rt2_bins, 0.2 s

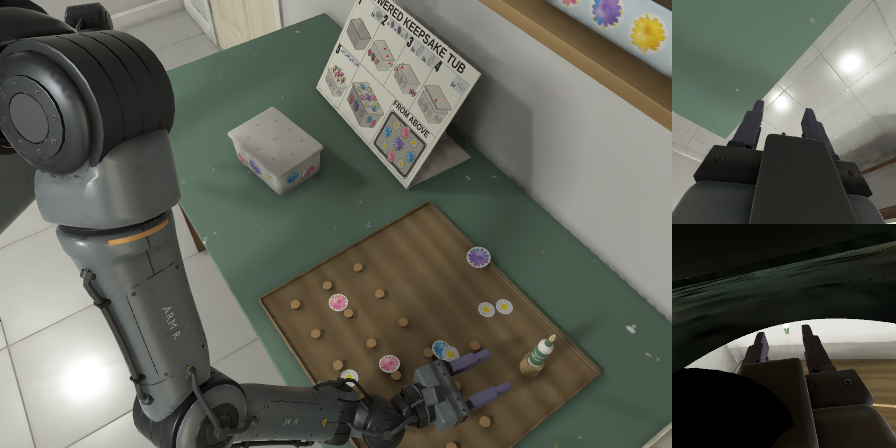R 205 -663 82, 71 -70 0, 70 71 0, 50. L 447 223 155, 1 0 -100, -100 4 -1, 56. Base. Camera -177 -557 923, 54 24 -81, 39 -92 -1

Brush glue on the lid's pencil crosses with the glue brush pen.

0 144 112 121 128 128 128 121 128 128 128 128 128 128 104 128 128 128
